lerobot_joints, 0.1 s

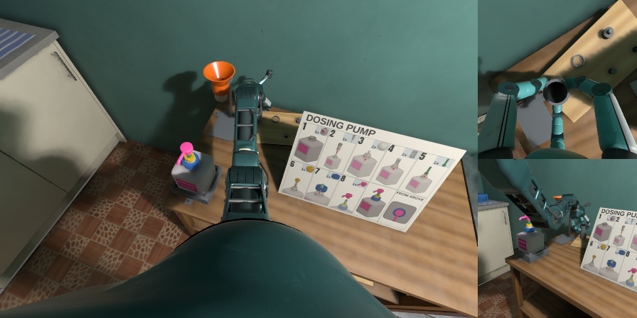R joints -6 40 63 -5 -42 162, 742 26 105, 40 -24 -89, -89 -34 -30, 36, tips 0 -27 152, 21 12 152, -24 14 151. Torso joints 626. Base. Head 8 58. Camera 99 10 746, 52 7 -85, 14 -99 0
{"j1.pos": -6.4, "j2.pos": 40.3, "j3.pos": 62.9, "j4.pos": -5.1, "j5.pos": -42.2, "j6.pos": 162.3, "grip.pos": 24, "thumb_x.pos": 0.0, "thumb_y.pos": -26.5, "thumb_z.pos": 151.5, "index_x.pos": 20.9, "index_y.pos": 12.1, "index_z.pos": 152.1, "middle_x.pos": -24.0, "middle_y.pos": 13.8, "middle_z.pos": 151.2, "t1.pos": 626.2, "forward.pos": 0.0, "left.pos": 0.0, "turn_left.pos": 0.0, "pan.pos": 8.1, "tilt.pos": 58.1}

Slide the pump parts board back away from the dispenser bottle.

{"j1.pos": -4.5, "j2.pos": 43.0, "j3.pos": 57.7, "j4.pos": -10.3, "j5.pos": -39.7, "j6.pos": 168.3, "grip.pos": 14, "thumb_x.pos": 0.0, "thumb_y.pos": -10.3, "thumb_z.pos": 144.9, "index_x.pos": 0.9, "index_y.pos": -0.9, "index_z.pos": 140.0, "middle_x.pos": -8.0, "middle_y.pos": 0.9, "middle_z.pos": 143.2, "t1.pos": 626.2, "forward.pos": 0.0, "left.pos": 0.0, "turn_left.pos": 0.0, "pan.pos": 8.1, "tilt.pos": 58.0}
